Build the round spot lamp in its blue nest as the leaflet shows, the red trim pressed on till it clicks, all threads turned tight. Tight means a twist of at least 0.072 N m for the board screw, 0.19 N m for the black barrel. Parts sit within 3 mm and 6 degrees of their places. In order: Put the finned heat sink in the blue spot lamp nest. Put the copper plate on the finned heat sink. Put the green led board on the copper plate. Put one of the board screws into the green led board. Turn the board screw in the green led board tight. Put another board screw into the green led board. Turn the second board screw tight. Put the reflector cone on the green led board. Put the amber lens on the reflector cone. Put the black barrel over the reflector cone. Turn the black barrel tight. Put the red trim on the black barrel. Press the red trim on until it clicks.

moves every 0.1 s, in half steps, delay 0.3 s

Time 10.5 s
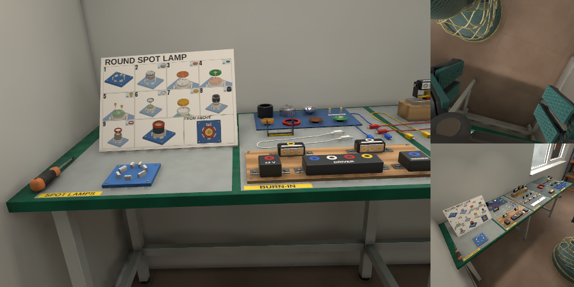C520 R578522301500600500400500502112e692442332

hold
B500500503
B500500510
B500500521
R498500499 B500500531
B500500541
B500500550
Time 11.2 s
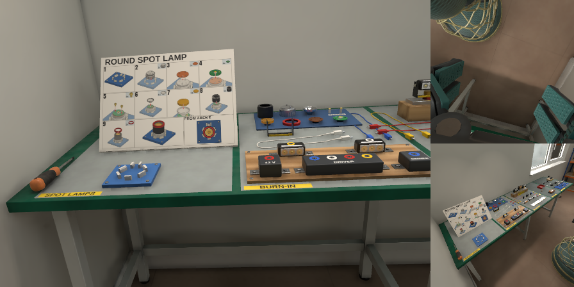C520 R576522298500600500400500499112e689442333

R498500499 B500500557
B500500564
R500500497 B500500570
B500500574
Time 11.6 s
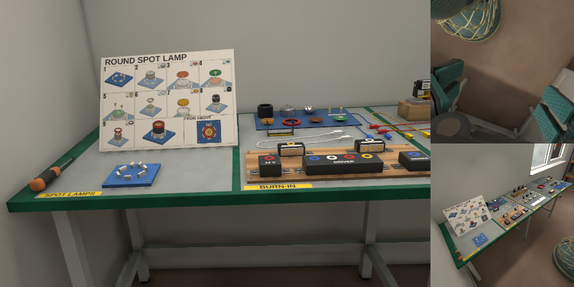C520 R566522281500600500402500482112e674442335

B500500577
B500500578
B500500578
B500500577
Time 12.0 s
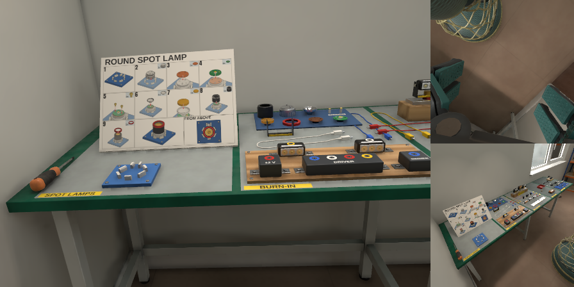C520 R560522260500600500407500463112e652442334

B500500574
B500500570
B500500565
B500500559
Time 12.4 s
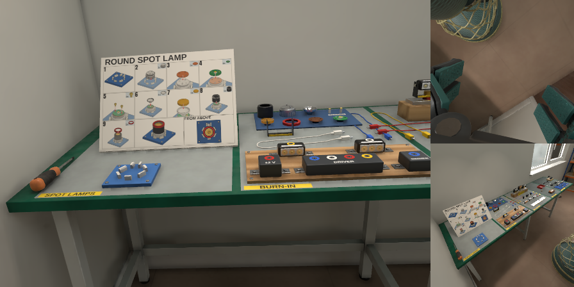C520 R558522231500600500420500440112e630442328

B500500551
B500500542
R500500502 B500500533
B500500523
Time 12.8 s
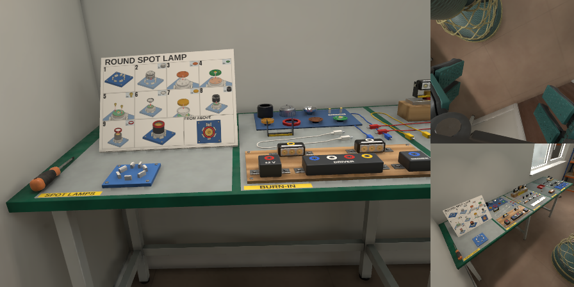C520 R560522214500600500431500428112e614442319

B500500512
R500500502 B502500503
B509500496
R498500502 B519500491
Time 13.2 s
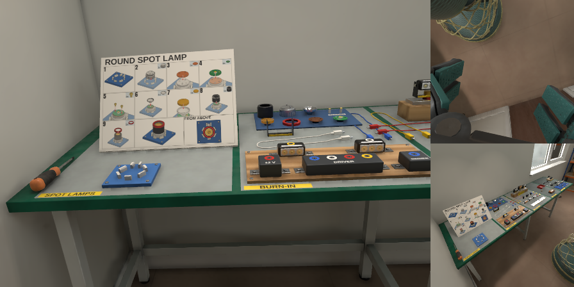C520 R562523206500600500436500423112e608442315

B529500487
B538499482
B547499478
B554499477
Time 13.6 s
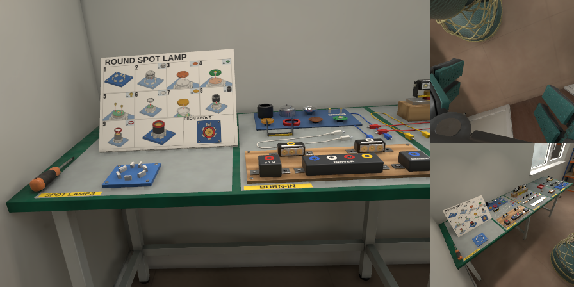C520 R555523213500600501434500424112e604442322

B560499474
R498500502 B564498471
B566498470
B567498472
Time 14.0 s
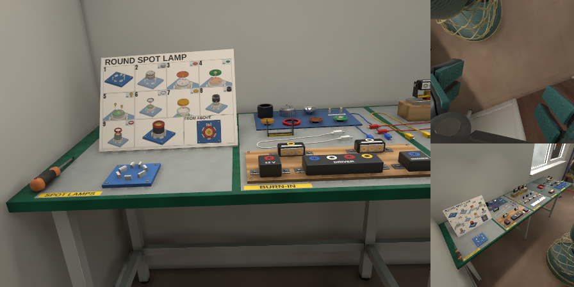C520 R537523237500600500429500429112e593442342

B566498472
B563498473
B558499475
B551499478
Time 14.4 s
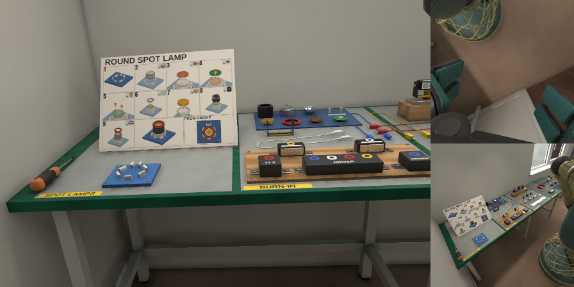C520 R516523269500600500423500436112e582442368

B544499480
B536499484
R501500497 B526499489
B515500495
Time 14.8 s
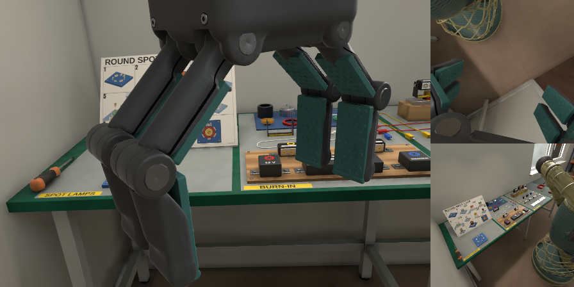C520 R500523298500600500418500442112e574442389

hold
hold
hold
hold
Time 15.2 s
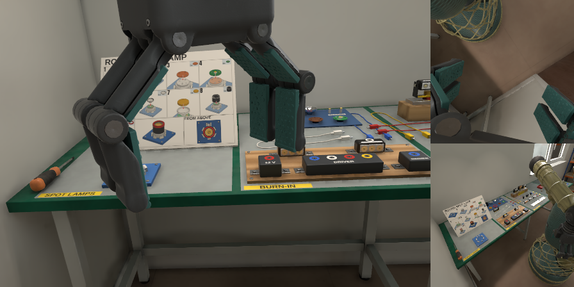C520 R497523304500600500417500444112e571442396

hold
hold
E496501
E477507
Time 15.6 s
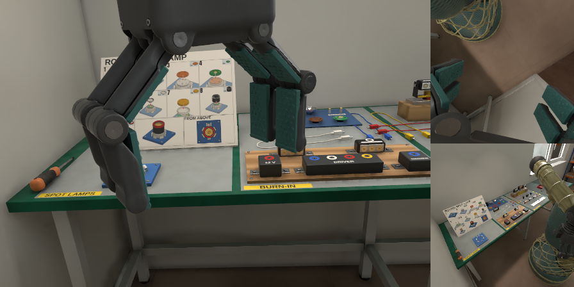C520 R497523304500600500417500444112e572442396

E446516
E412526
E387534
E377537
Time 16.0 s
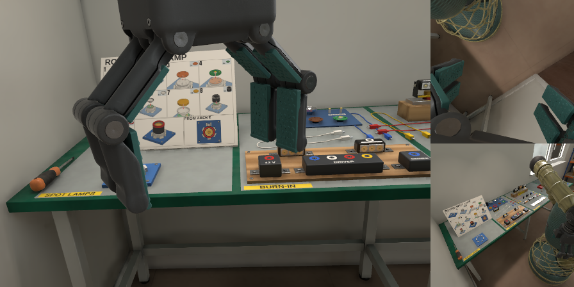C520 R497523304500600500417500444112e572442396

E385534
E409527
E444517
hold
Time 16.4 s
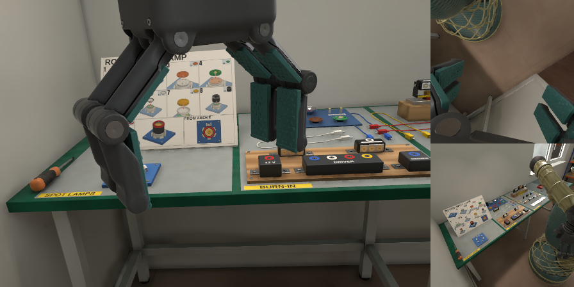C520 R497523304500600500417500444112e572442396

hold
hold
hold
hold
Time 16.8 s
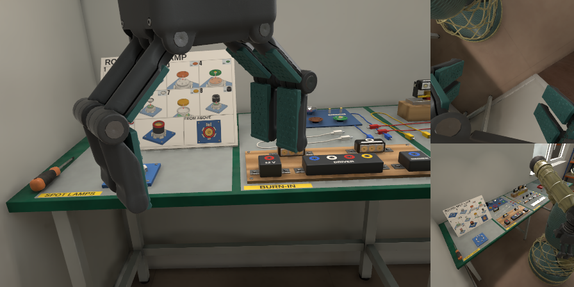C520 R497523304500600500417500444112e572442396

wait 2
R499498502
R497494507
R494490515499500502500
R491486524499500504500
R490480532499502504500
R486474542499502504500e514508535
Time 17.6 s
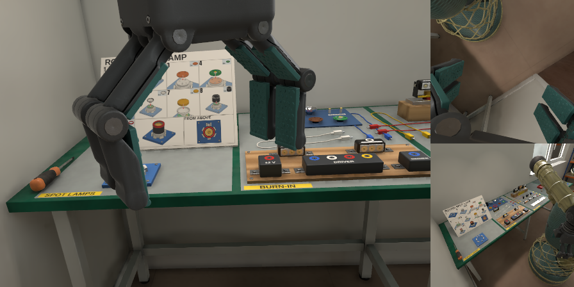C520 R497522305500600500417500444112e572442397

R485470550498502506500e516512543
R483468560498502506500e521512547
R482464570498502506500e526512551
R481464578499504508500e529516554
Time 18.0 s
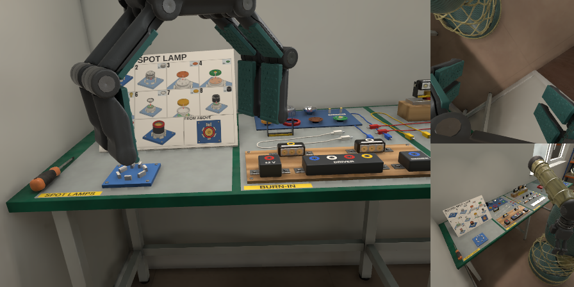C520 R494517313497600499417497444112e576444405

R483464588499504508500e533520558
R483462599499504508500e536522561
R485462610499506508500e539524564
R488468620500508506500e542528568
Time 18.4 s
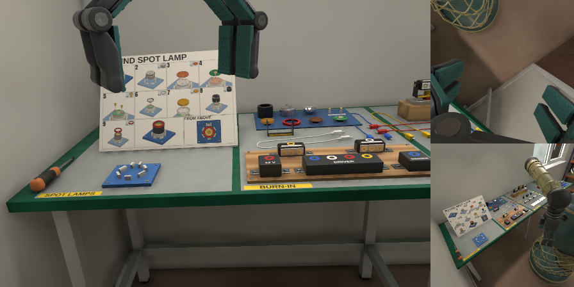C520 R490509329491600497416491446112e582448417

R492470628500508506500e546534569
R496474633500510506500e551536569
R503480643500510506500e555540568
R509484649500512504500e557544569
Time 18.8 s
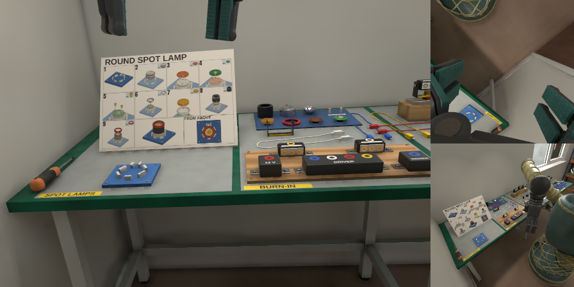C520 R487501354486599496414486451112e591455432

R515492656500512504500e558548565
R521500658501512503500e564550563
R531506660502514501500e565552559
R537512660502516501500e566554556
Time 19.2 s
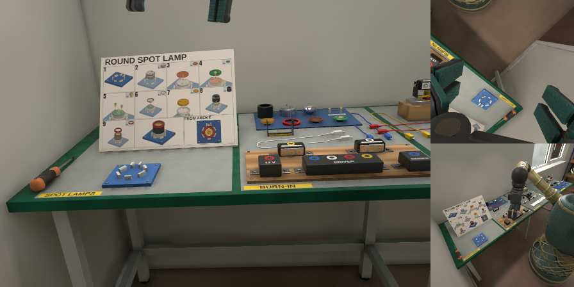C520 R488497386481598496411481458112e604465448

R543520660502516501500e570556553
R552528659501516498500e571558549
R561534654501516496500e569558544
R567538648502516494500e569558537
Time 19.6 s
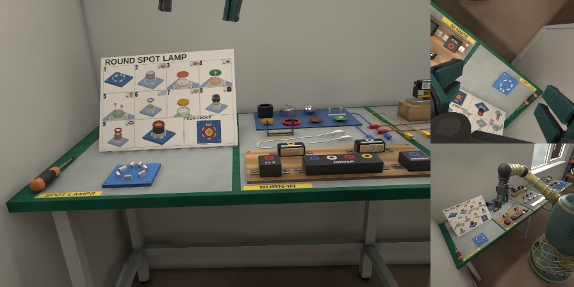C520 R495499421479598498408480468112e619477461

R572542641500514494500e569554531
R577548635500514494500e571554527
R580550625501516492500e566552523
R581552617501516492500e566550519
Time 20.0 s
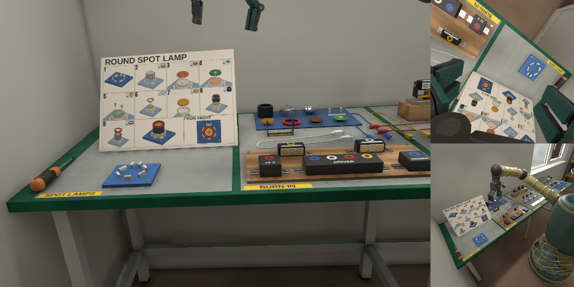C520 R508507455482598500404482479112e635490469

R584552605501514492500e563550516
R584550594499512491500e560544510
R583550585499512491500e557540507
R578548575499512491500e552536505
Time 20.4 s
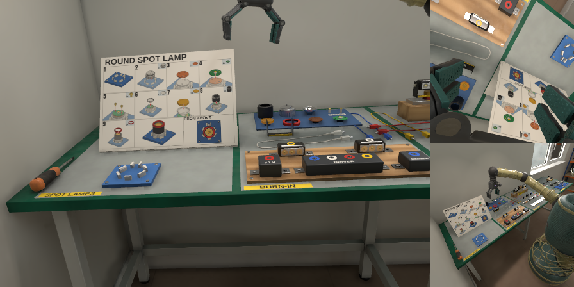C520 R529520486488599502401488491112e649502474

R574542565499510491500e546532503
R566538556499510491500e540528501
R559536546500508494500e539528500
R551530539500506494500e530520499
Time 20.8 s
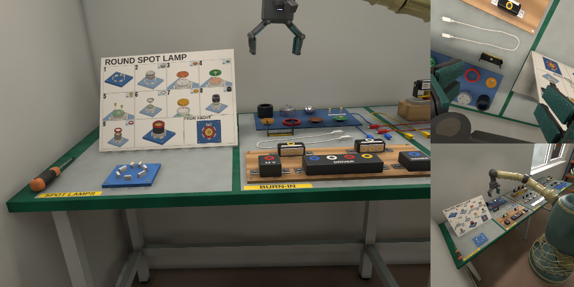C520 R544529501493600501400493499112e661510475

R545524532500506494500e524516499
R534518522500506496500
R527514515
R516508508499502497500
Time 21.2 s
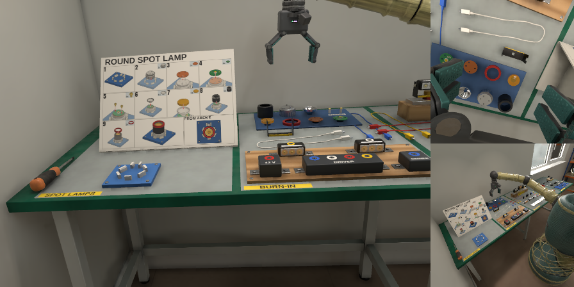C520 R557537512498600500400498505112e669515475

hold
R500500500
hold
hold
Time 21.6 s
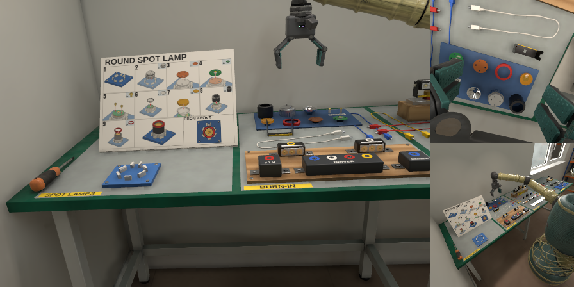C520 R562539515500600499400500507112e671517475

hold
hold
R496498499
R494498498
hold
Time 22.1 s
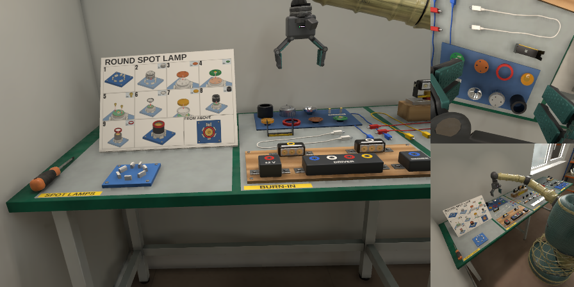C520 R562539515500600500400500507112e671517475

hold
R498518523502500501460e498490499
R497538546502500501460e494490500
R497552563500502500460
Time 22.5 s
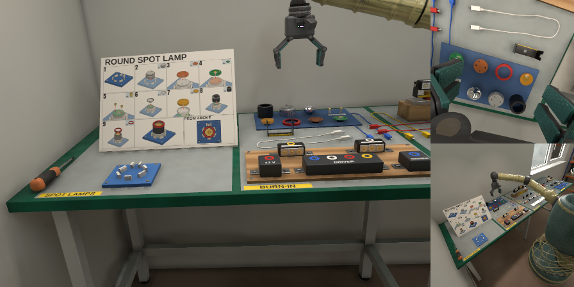C520 R562539515500600500400500507112e670516475

R496558571500504500471
R495562575
R495562575502504501500
R495558569
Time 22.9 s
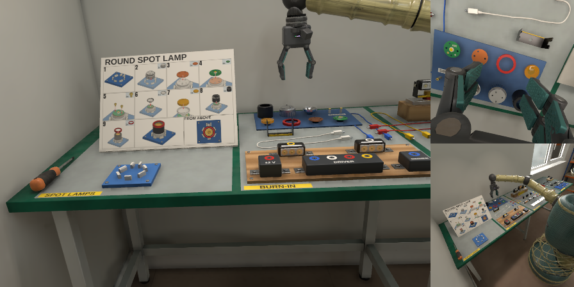C520 R561550528500600499400500509070e667517476

R496552561503502499500
R496542550503502499500
R496530539502502501500
R498516521502502501500
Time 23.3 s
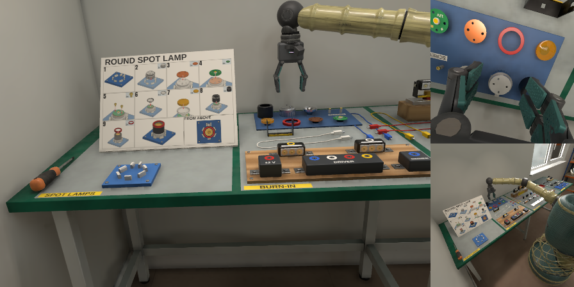C520 R560563543500600499401500511070e660522477

R498506506
hold
hold
R500516496500496500494
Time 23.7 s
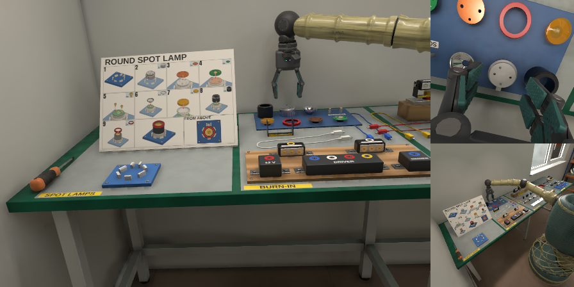C520 R560567548500600500401500512070e657523478

R500534494500492500500
R501536496500494500500
R503528499
R501520498
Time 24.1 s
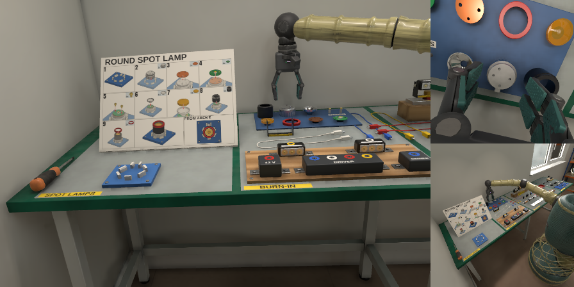C520 R560571548500600500400500509063e658525478

R498516499e502514501
R498510499
R500504500
hold
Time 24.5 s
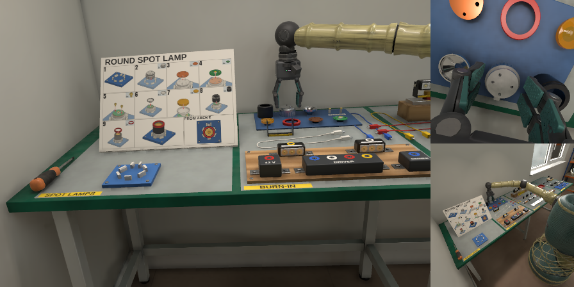C520 R560576548500600500400500508064e658527478

R501498498500500500481
hold
hold
hold
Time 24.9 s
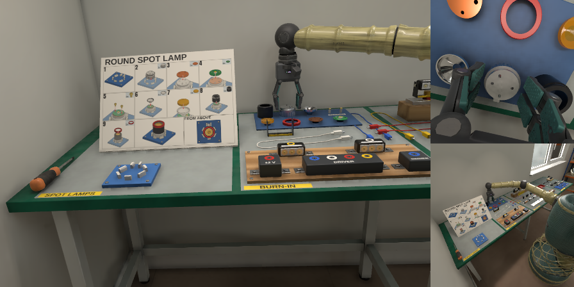C520 R560577548500600500400500508063e659528478

hold
R498500499502500501493
R498500499502500501504
hold
hold
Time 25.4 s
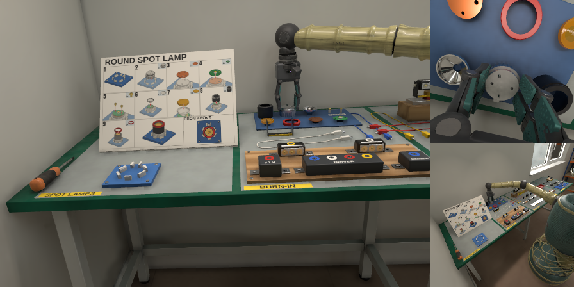C520 R560577548500600500400500508049e659528478

R496498499
hold
hold
hold
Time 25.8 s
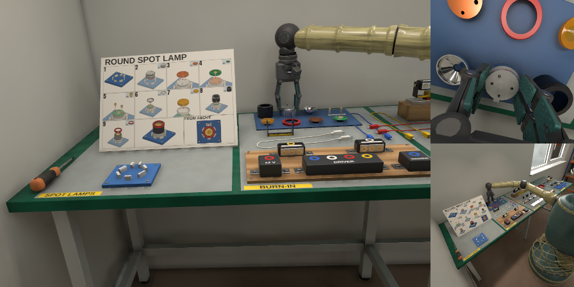C520 R560577548500600501400500508049e659528478

R500476500
R500454500
R501442498
R500442494
R498446482
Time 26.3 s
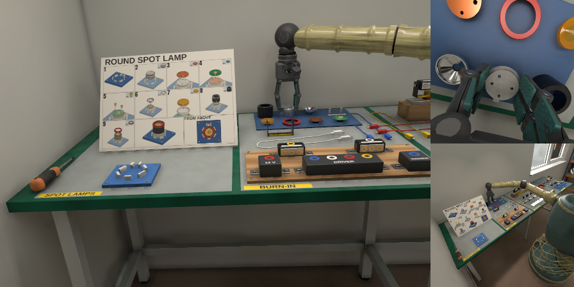C520 R560574548500600500400500508049e658526478

R495450464
R490464436
R487476416e529496496
R484486397e532500495
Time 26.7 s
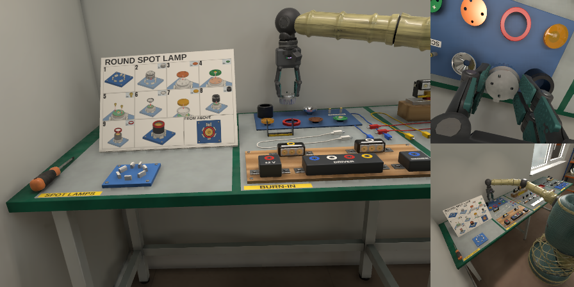C520 R560562545500600501400500508049e659521477

R483494384e532502495
R477496377
R468498376496498499500
R455500384
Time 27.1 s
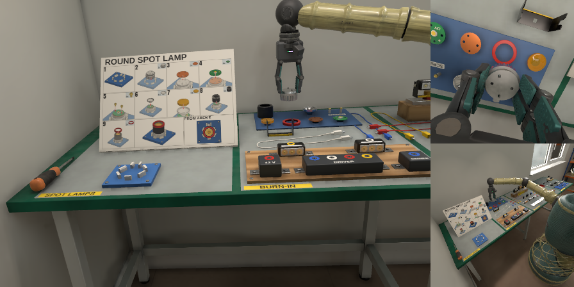C520 R556558522500600502400500508049e667520476

R437500390
R423498400e441492507
R413498409e426492508
R404500416e416490506
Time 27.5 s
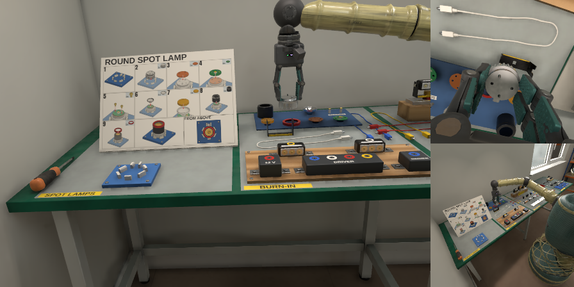C520 R549558500500600501400500507049e665518476

R397498422e404490504
R394498429e399490500
R392500435e397490495
R390500441e388490489
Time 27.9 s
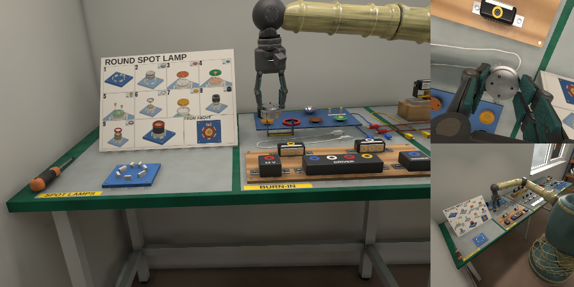C520 R530558480500600500400500507049e646516478

R387498444e386492484
R385498447e388492478
R386498450e390494473
R386498452e391494466
